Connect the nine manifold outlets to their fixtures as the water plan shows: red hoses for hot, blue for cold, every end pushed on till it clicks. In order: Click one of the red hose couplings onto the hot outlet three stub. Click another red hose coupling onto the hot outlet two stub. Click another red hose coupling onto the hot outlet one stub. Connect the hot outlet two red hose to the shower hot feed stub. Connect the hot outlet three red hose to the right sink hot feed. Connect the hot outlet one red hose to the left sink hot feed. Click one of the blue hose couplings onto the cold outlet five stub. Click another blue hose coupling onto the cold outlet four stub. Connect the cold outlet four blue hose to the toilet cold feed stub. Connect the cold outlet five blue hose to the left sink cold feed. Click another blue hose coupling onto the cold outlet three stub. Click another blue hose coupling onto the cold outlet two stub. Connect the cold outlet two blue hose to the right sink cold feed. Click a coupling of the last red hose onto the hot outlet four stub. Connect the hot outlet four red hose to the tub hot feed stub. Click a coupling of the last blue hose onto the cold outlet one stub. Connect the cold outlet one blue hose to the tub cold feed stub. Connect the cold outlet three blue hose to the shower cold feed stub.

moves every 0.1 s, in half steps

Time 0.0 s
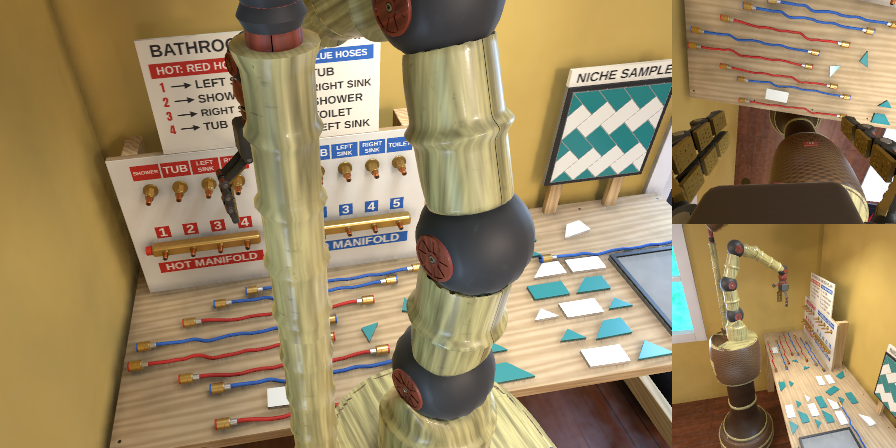C539 R466648450500600500593500536132e520536372

R504496499
R502500499
R502506499e497510505
R502518499e497522505
R505528497e497534503
R504536499e497540505
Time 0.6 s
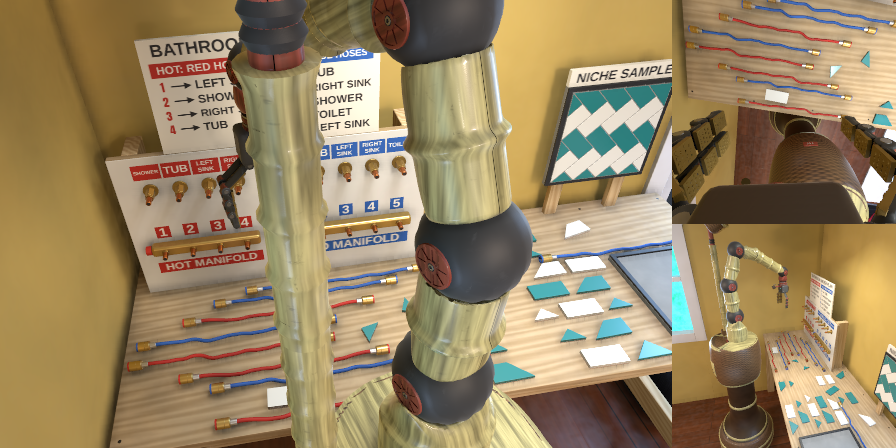C539 R466651451500600500593500536132e520539372

R504544499e496544507
R502550499e494546509
R502550499e494546507
R502544499e497546505
R505542497e497546505
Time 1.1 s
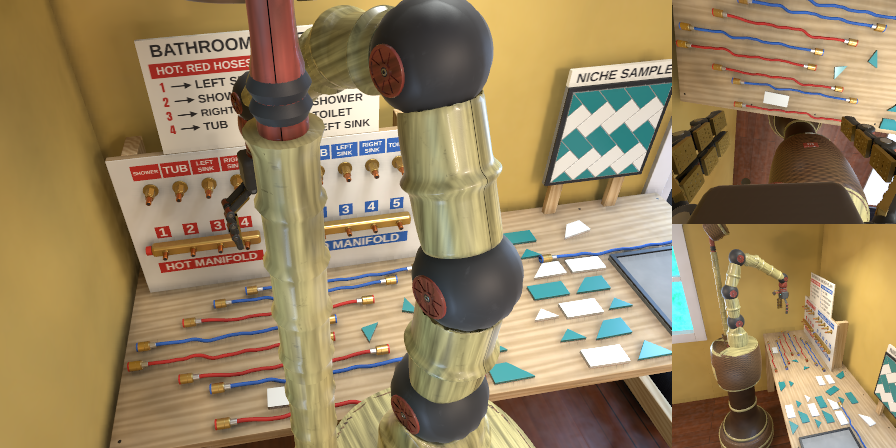C539 R466665451500600500593500536132e520551372

R505540497e497544503
R504540499e497544505
R502538499e497544505
R502538499e497544505
R502540499e497544505
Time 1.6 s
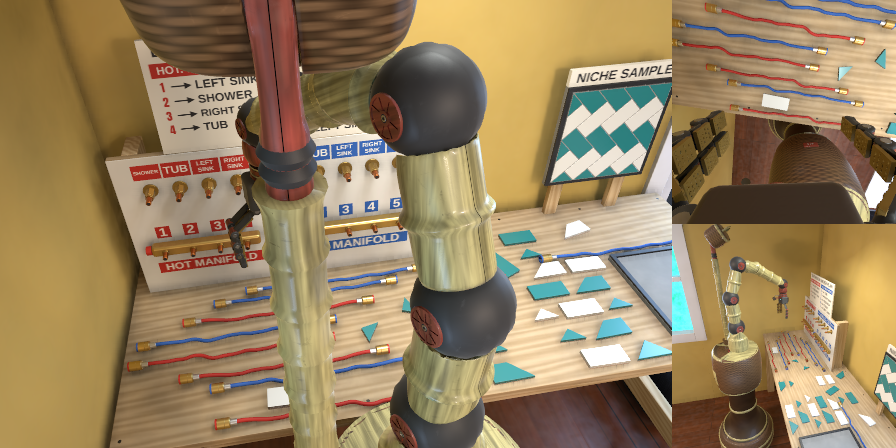C539 R466676450500600500593500536132e520562372

R502540499e497544505
R504542499e497544505
R504538499e497544503
R504540499e497544505
R502538499e497544503
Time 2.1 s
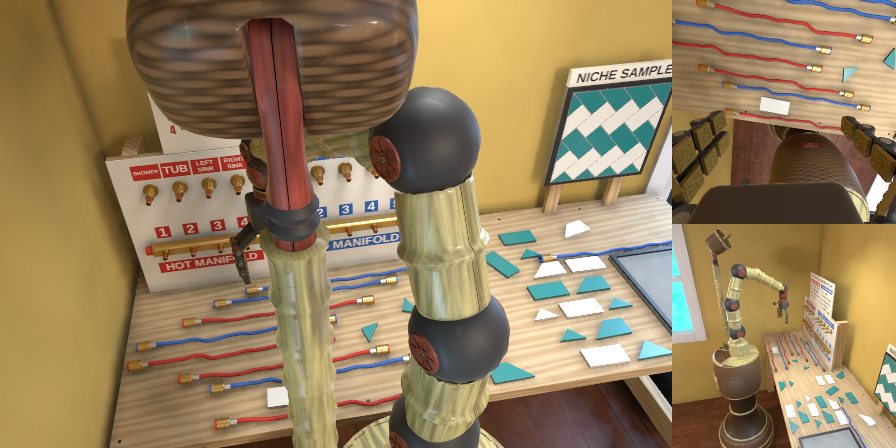C539 R466687451500600500593500536132e520573372

R502538499e497544505
R502538499e497544503
R502540499e497544505
R502542499e497544505
R502540499e497544505
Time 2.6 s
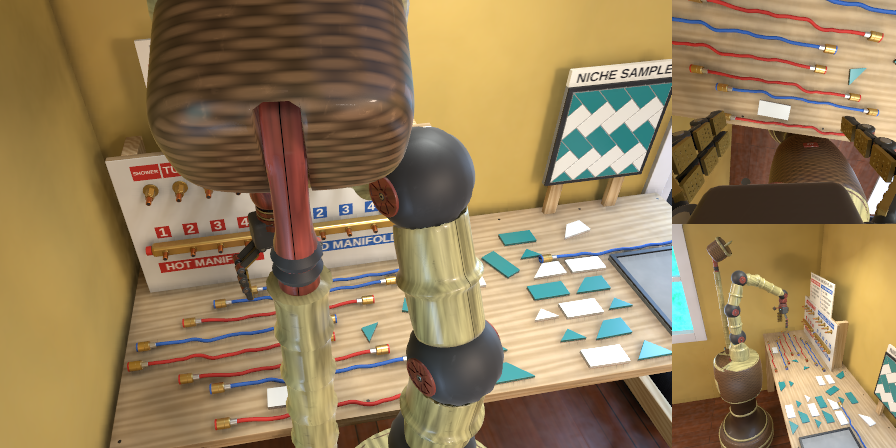C539 R466698451500600500593500536132e520584372

R502538499e497544503
R502538499e497544503
R504534499e499544502
R504526499e500540500
R502514499e499526502
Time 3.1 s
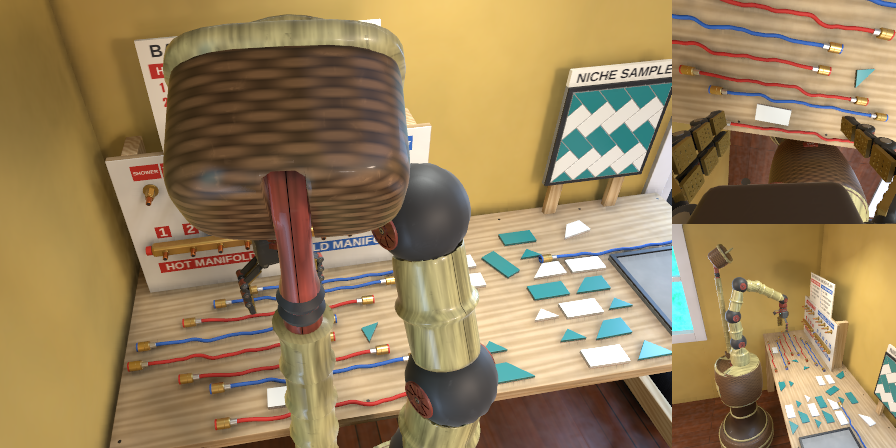C539 R466707451500600500593500536132e520595372

hold
R502498499
hold
hold
hold
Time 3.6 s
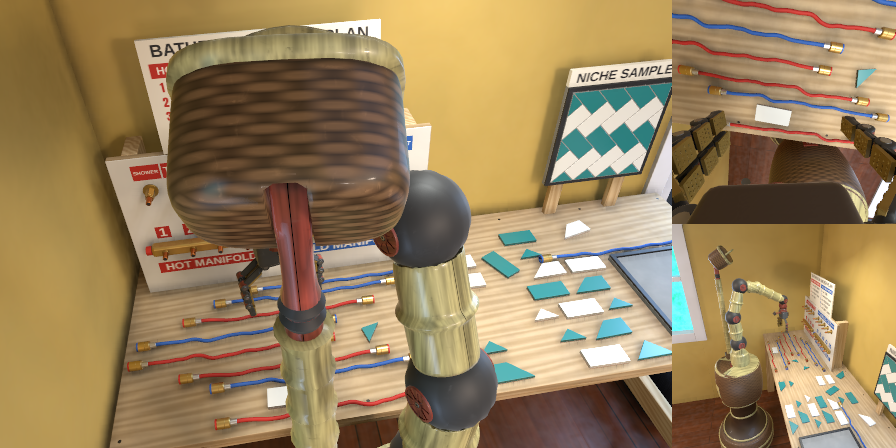C539 R466708450500600500593500536132e520596372

R500498500500498500460
R488502507503492503460
R470508519505482503460
R449526530509468506500
R431544542511456507500
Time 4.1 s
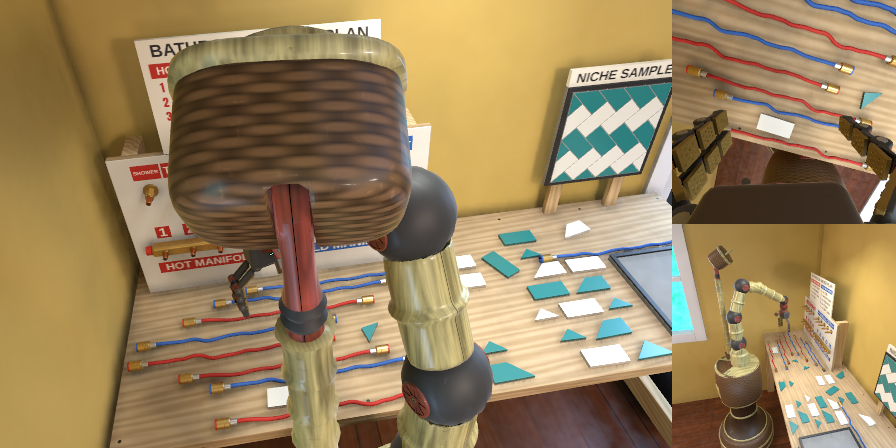C539 R459712455497600503586501551125e517597375

R417558551513446512460
R407562556514440516460
R402560557514438518460
R400556559511436520460
R400554559509436521460
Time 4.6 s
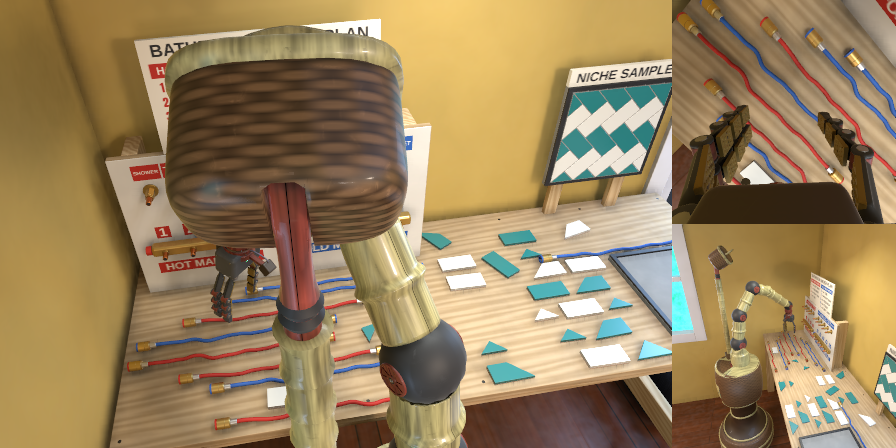C539 R434728470482598507548502588081e503604392

R400554561509436523460
R402554559507436522462
R404556558505438522500
R420554547503446521500
R437548535501456519500
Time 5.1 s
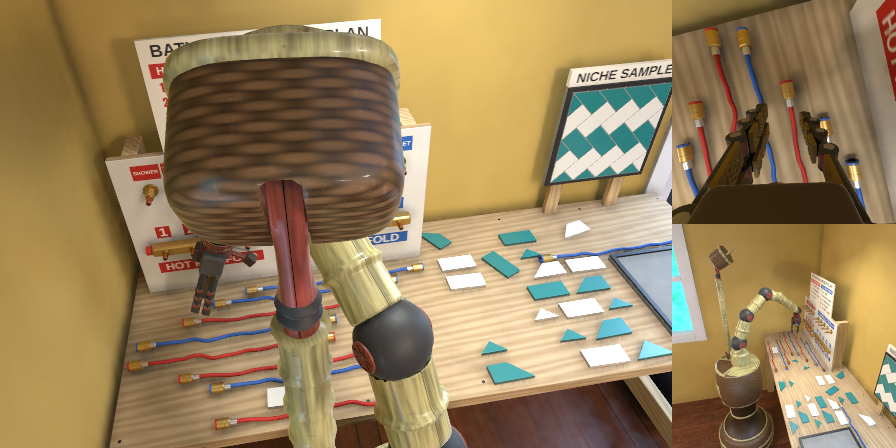C539 R412741483466594497501504600040e488620413

R462532519501470513500
R480520507500482508500
R491506502
R500502500501498504500
R502496501501500502500
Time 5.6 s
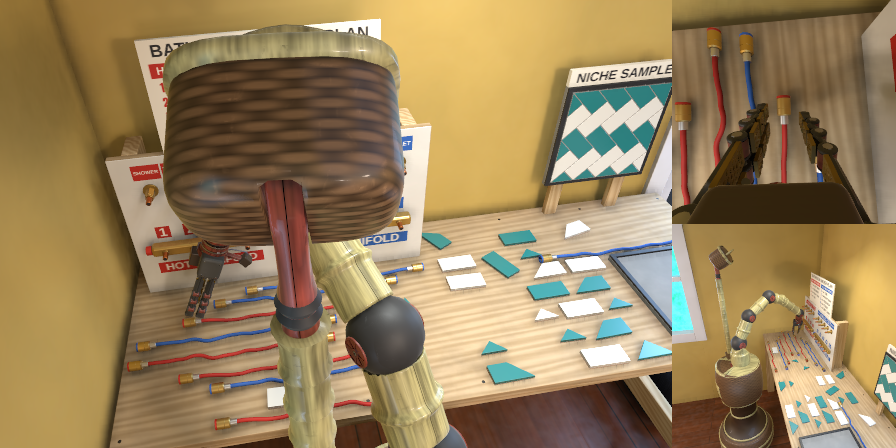C539 R406747486461592491486504599038e484626420

hold
hold
hold
R502494499
R504492499
R505492497
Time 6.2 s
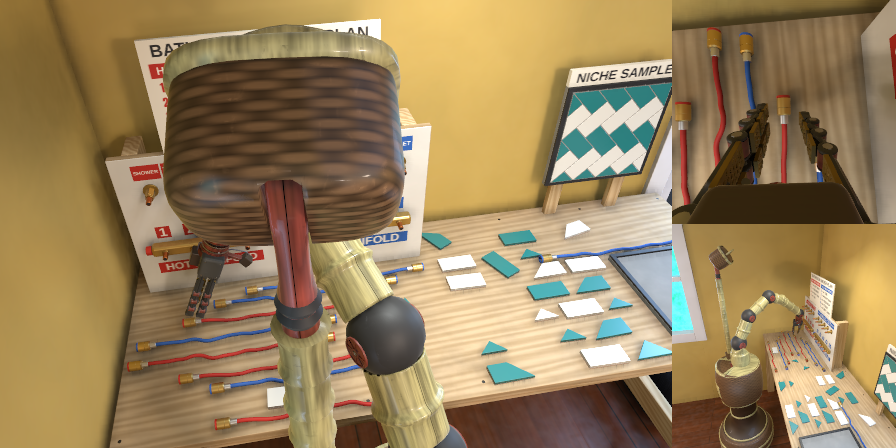C539 R406746486461592491486503599038e485626420

hold
R502496499
hold
hold
R497510497
R489524495
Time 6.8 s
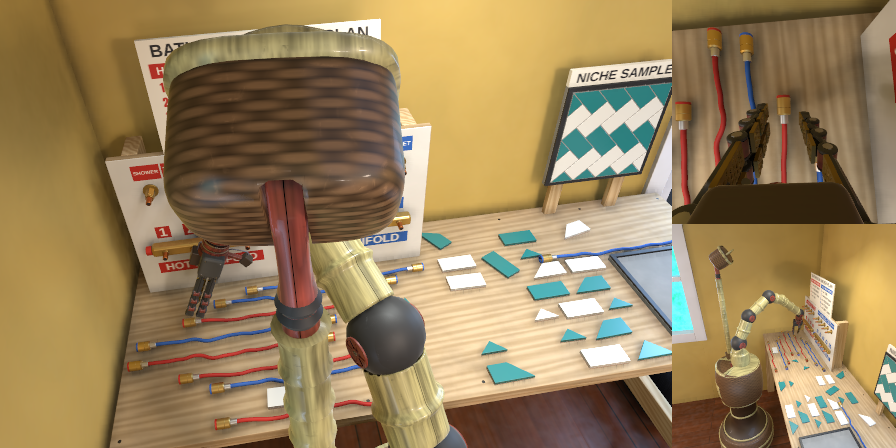C539 R406747486461592491486503599038e484626420

R485534494501500498500
R487534495
R489534493
R489530493
R491522496
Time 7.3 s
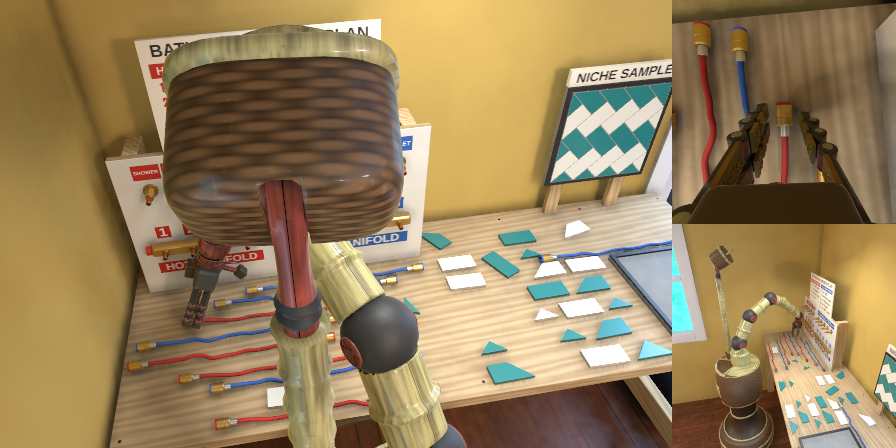C539 R402756485462592491486503599038e480631422

R495516497
R496508499
R501502498500500500462
R501500498
hold
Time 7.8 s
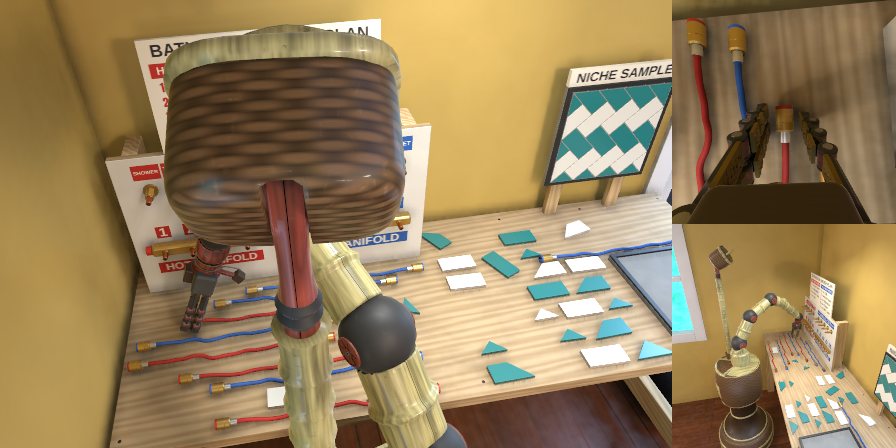C539 R400759485462592491486504599038e479633423

hold
hold
hold
hold
hold
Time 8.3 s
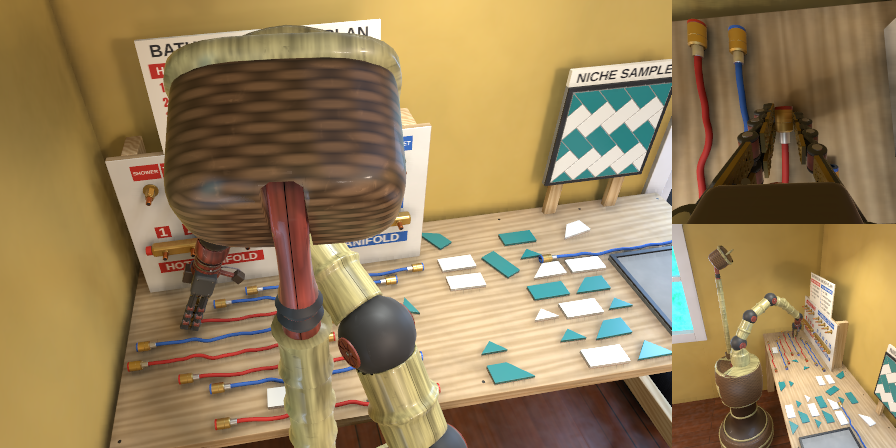C539 R400759485462592491486504599022e478633423

hold
hold
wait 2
R510488501498510501500
R516474502496522501500
R524458504494536500500
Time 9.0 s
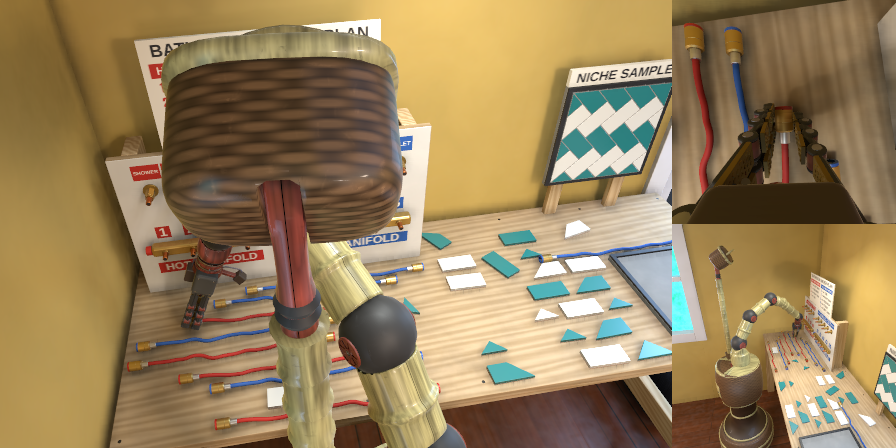C539 R401758485461592492493505600022e480632422

R528448505492546500500
R533446507489554501500
R535446509487558503500
R536448511487560503500
R534448513488562505500
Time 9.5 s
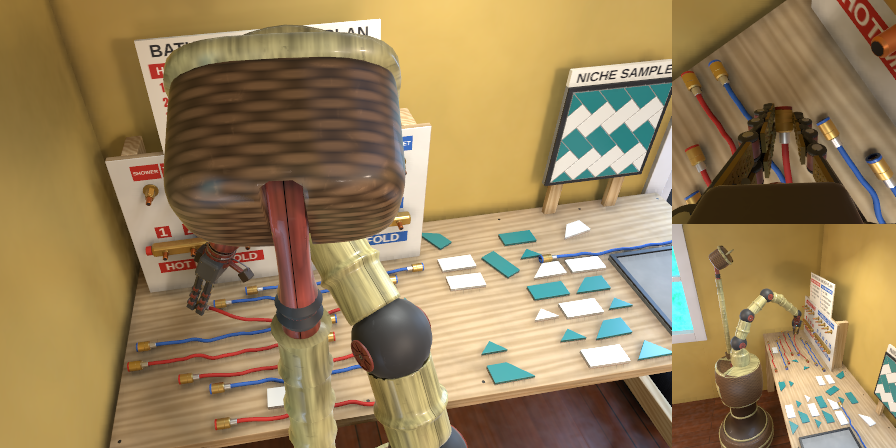C539 R409745487458591503538515591022e488622415

R533448515490562506500
R534448513490562508500
R536444513490562508500
R538444514492562508500
R540440514493562511500
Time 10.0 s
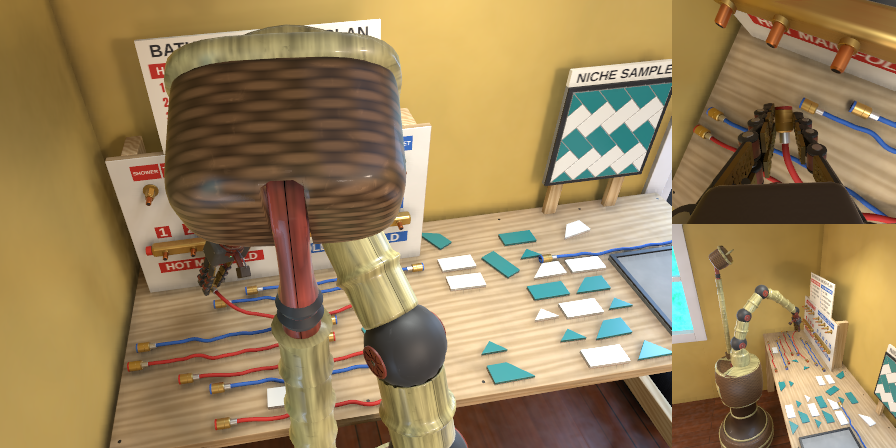C539 R417732491458589518579526556022e496612406

R540444512493560511500
R533454515496552509500
R523466516496542507500
R512482516498528506500
R507490514499518504500
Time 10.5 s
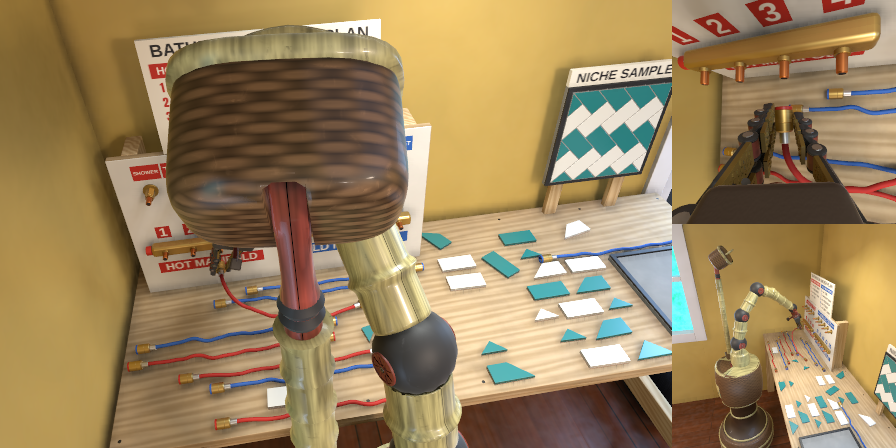C539 R424723495461587531592534521022e501607399

R504494509
R503494503500504500500
hold
hold
hold
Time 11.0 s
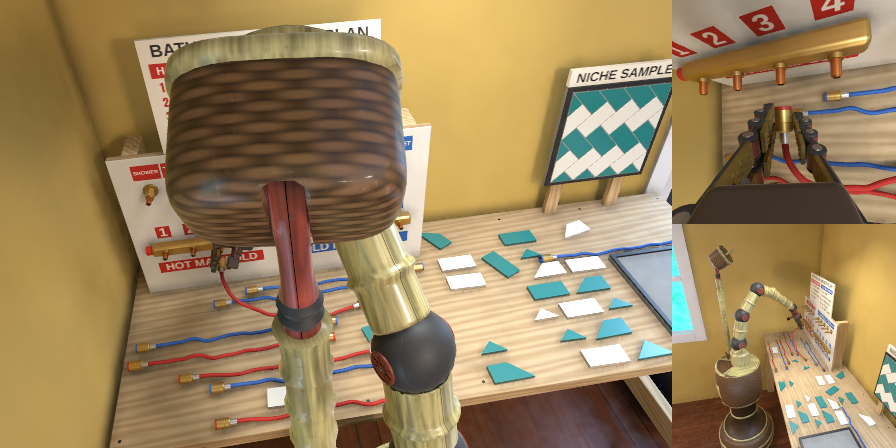C539 R424723496462586533593534515022e501607400

hold
R498494516
R494492531500502500500
R493494535
R497496526
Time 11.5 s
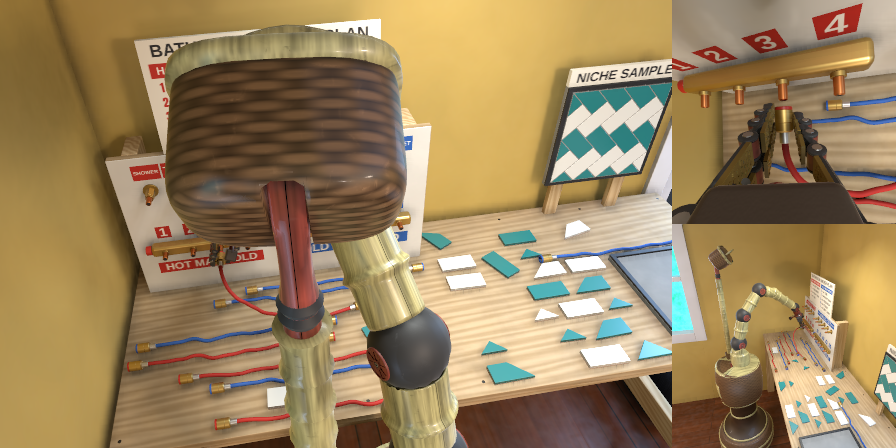C539 R423723502463587533593534515022e499609403

R500496516
R501492511
R502496509
R500496506
R501498504
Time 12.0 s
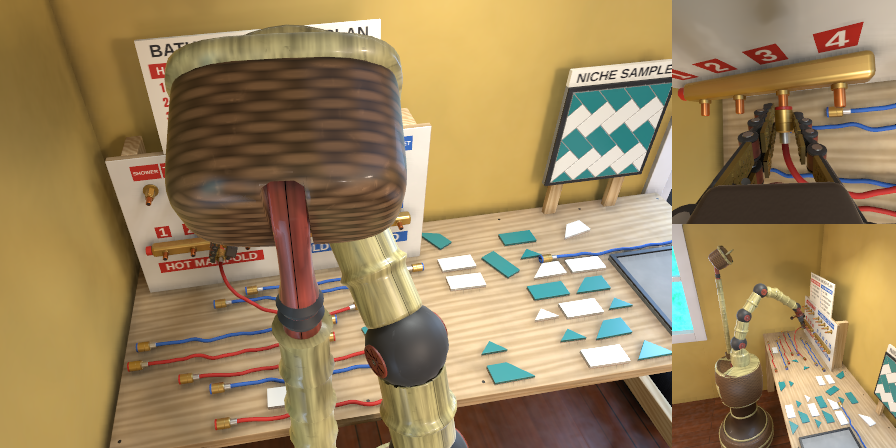C539 R422722505463587533593534515022e498610405

hold
hold
hold
R503496505
R501496511
R501496513
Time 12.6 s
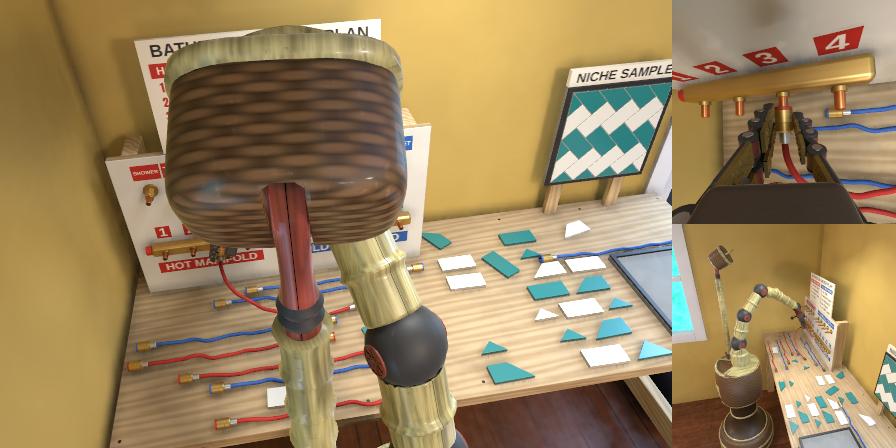C539 R422722506463587533593534515022e498610406

R500496516
R500496515
R500496515
R499496518
R498496522
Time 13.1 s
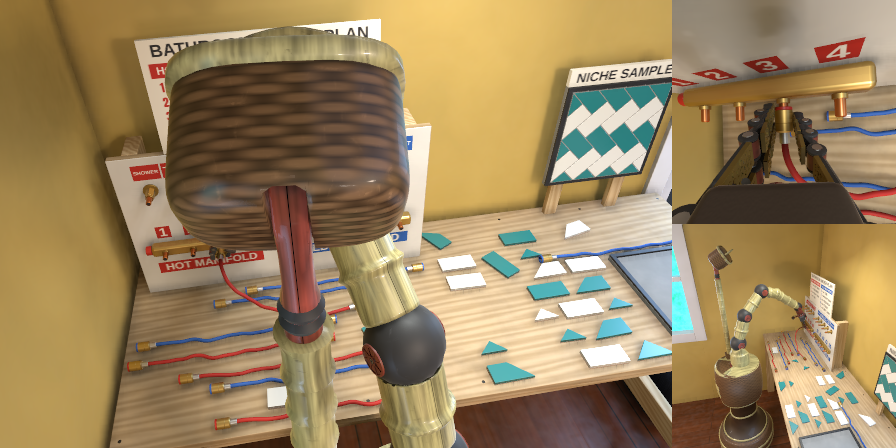C539 R422722507463587532593534515022e497612408

R498496524
R498496524
R502496501500500500500
R502496501502502501500
hold
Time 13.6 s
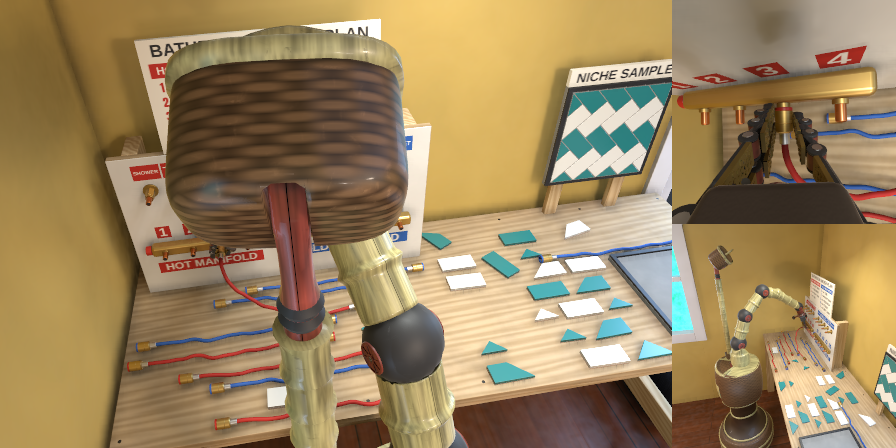C539 R422722509463587531593534515022e497612409

hold
hold
hold
R502496499500500500500
hold
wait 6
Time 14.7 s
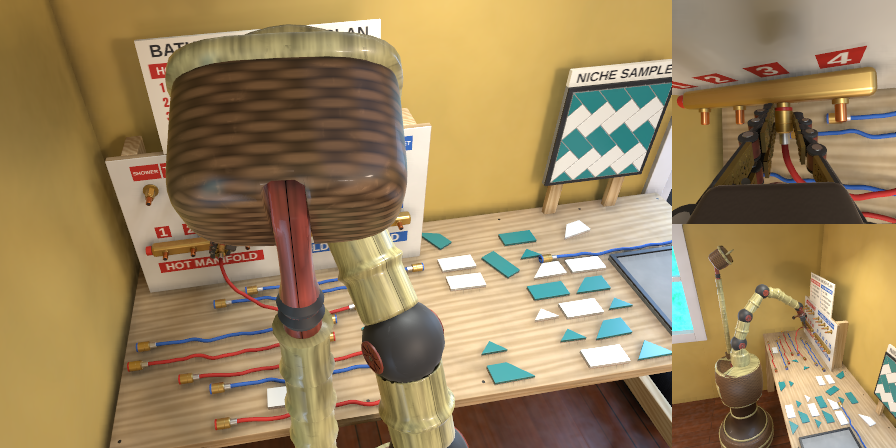C539 R422722509463587532593534515022e497612408

hold
R502496499500500500516
hold
hold
hold
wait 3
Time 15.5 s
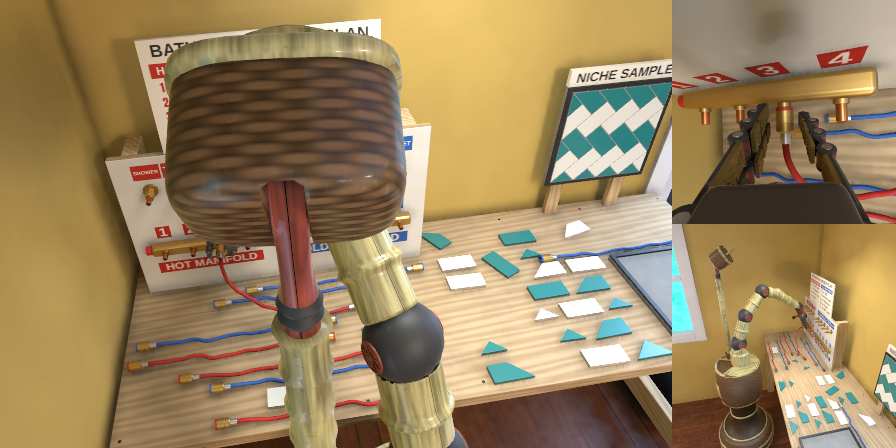C539 R421722509463588532593534515038e497612408

hold
R507490496
R513474491503502503500
R513456481503496503500
R497446462502478499500
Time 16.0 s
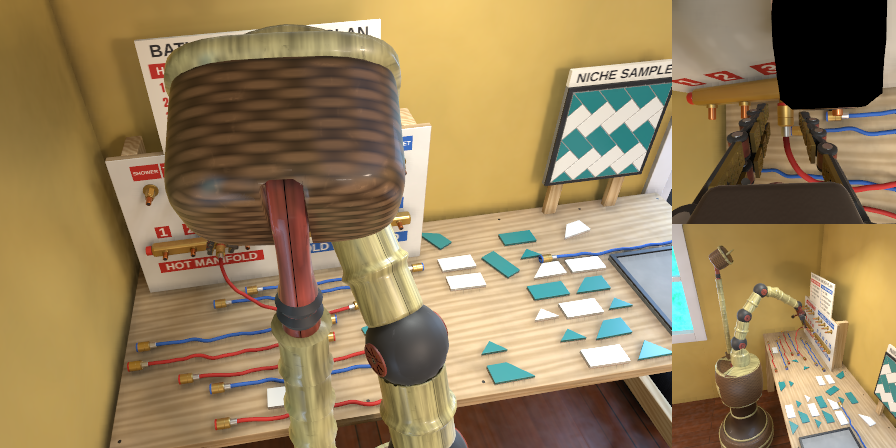C539 R423717506462587532592534518038e499609405

R473452445504458493500
R443480432504442491500
R425510421504434491500
R421536415504432491500
R425548414506432493500
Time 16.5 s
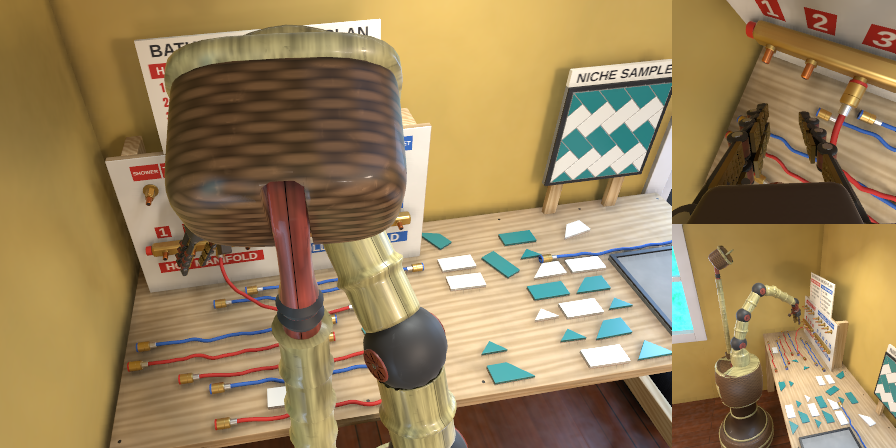C539 R409716490457589517577526558038e496609402

R429558414508432494500
R434564413507430496500
R434570413507430496500
R436574413507432496500
R437574416509432498500
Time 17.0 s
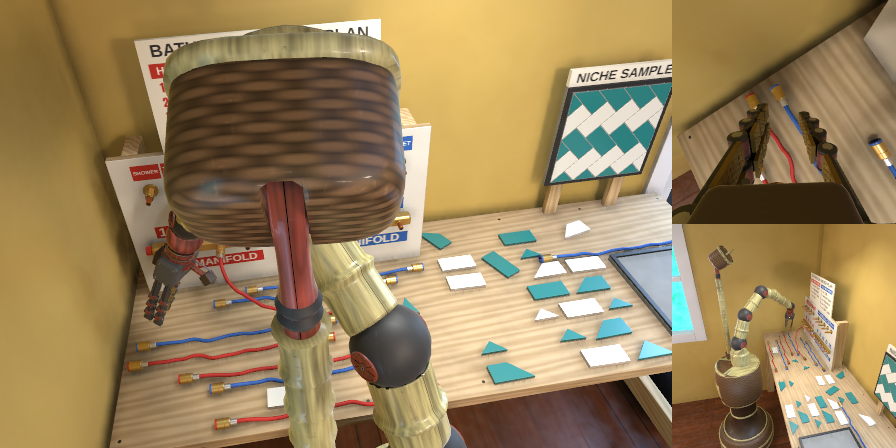C539 R391733469458591497531518593038e484617405

R442572421509434498500
R452562438508444500500
R462552455506456502500
R478536474503470503500
R489520487501482502500
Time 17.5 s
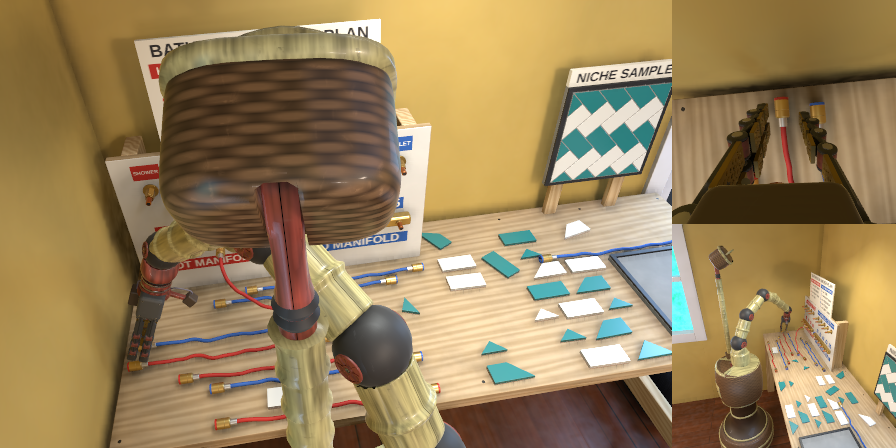C539 R379748455463592485487511599038e472627408

R498506493
hold
hold
hold
R499508498
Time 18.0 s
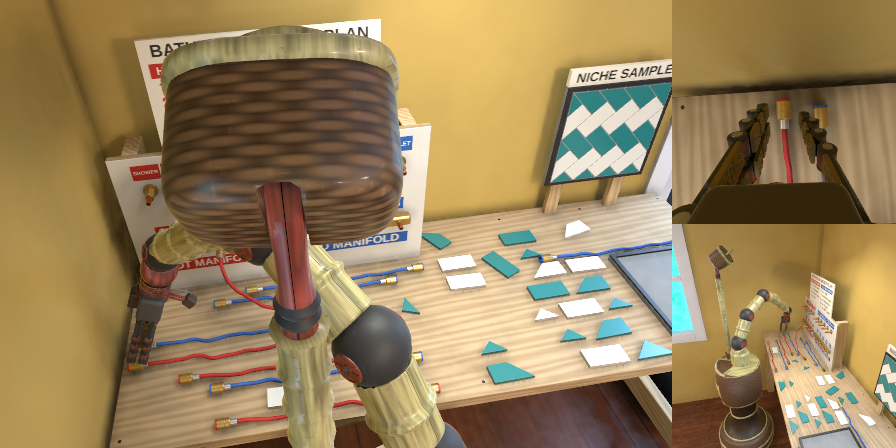C539 R378750454463591484484511598038e471628408

R497518495
R495526495
R493522494498500499500
R493522494
R493520494
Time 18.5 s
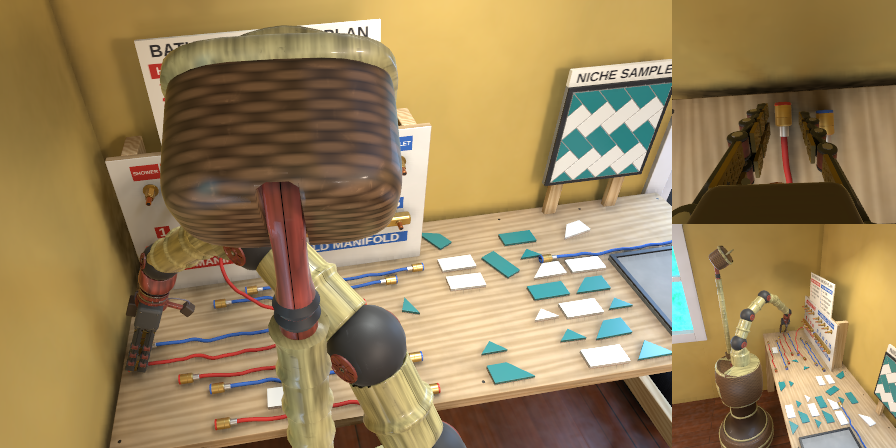C539 R376756453463591483484512598038e468631410

R496518493
R495512495
R499506498
R501502498502500501462
hold
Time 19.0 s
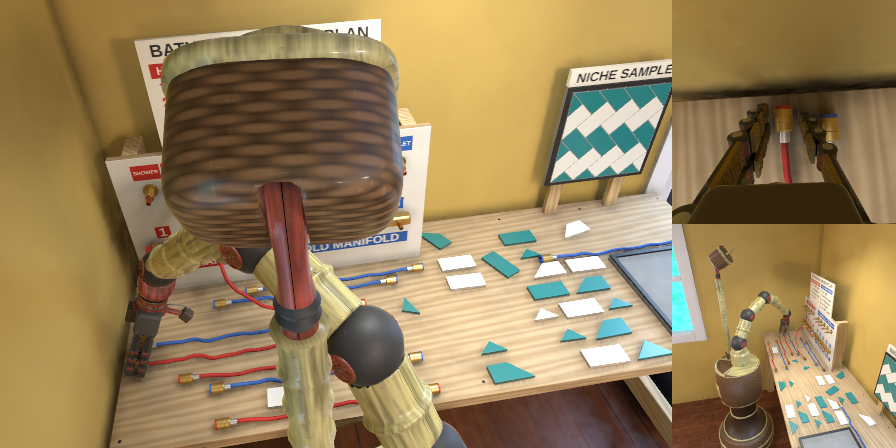C539 R375759453463591483484512598038e466633410

hold
hold
R502500499
hold
hold
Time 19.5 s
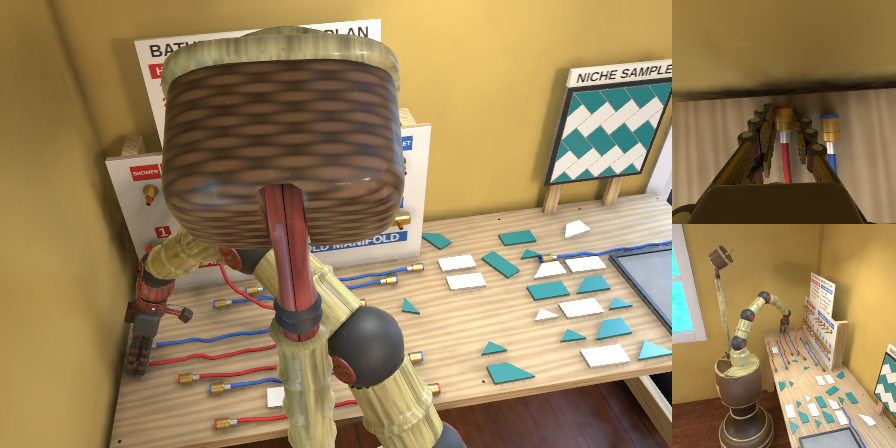C539 R375759452464592483484512598022e466633410

hold
hold
hold
R511486505498510499500
R519470513498522501500
R531450525496536501500
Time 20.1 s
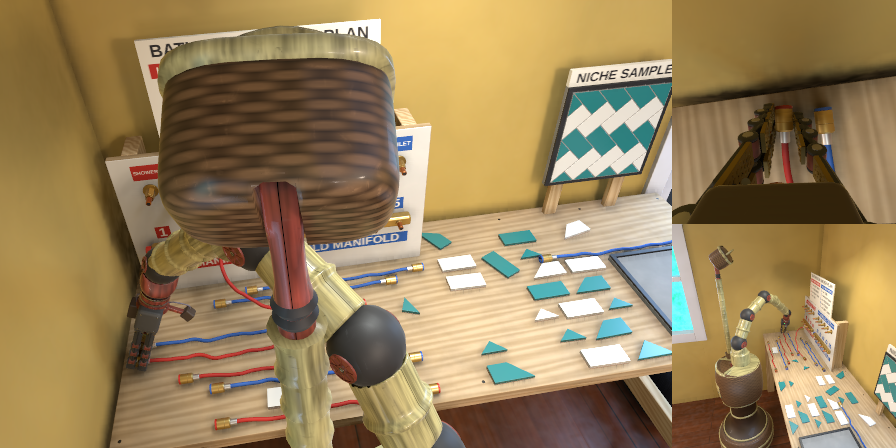C539 R376758454462591485491513599022e468631409

R540442535494546500500
R546438547492554500500
R547442558491558502500
R546444562491562502500
R546448563491562502500
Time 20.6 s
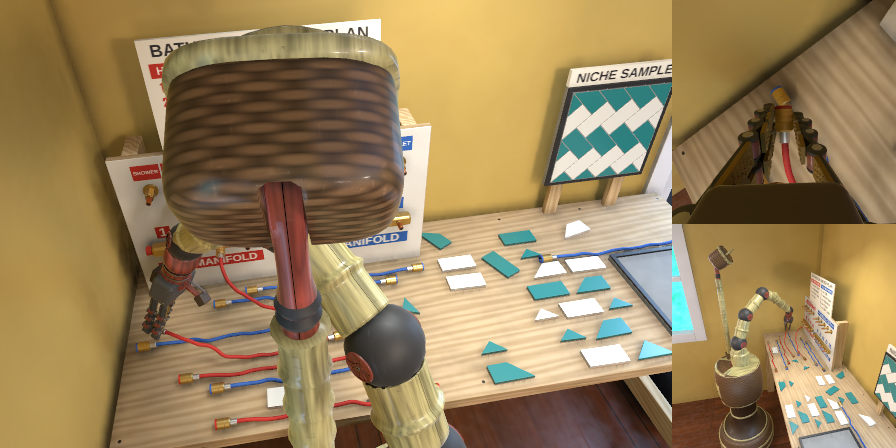C539 R388742468456590499542521588022e479621407

R544448561493562504500
R544448561495564505500
R544446561494564507500
R547446560494562507500
R549448558494562507500
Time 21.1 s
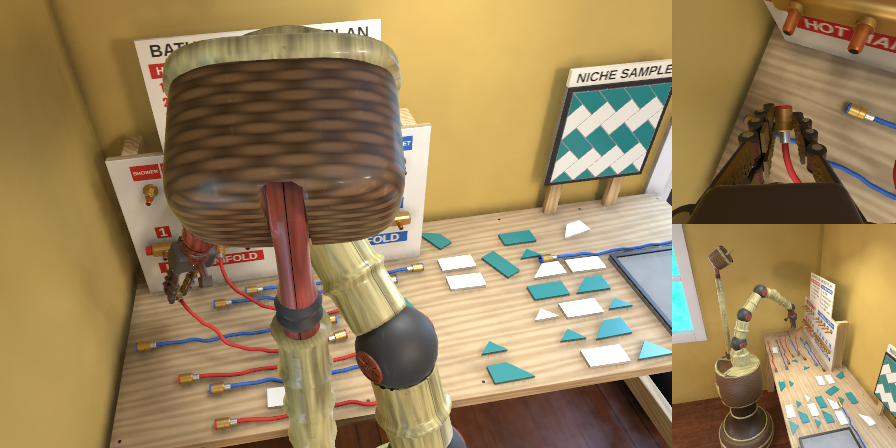C539 R399730483456588518580529552022e488614404

R548450556496562507500
R541460550498554506500
R531472539498542506500
R515484529499530504500
R506490518499520502500
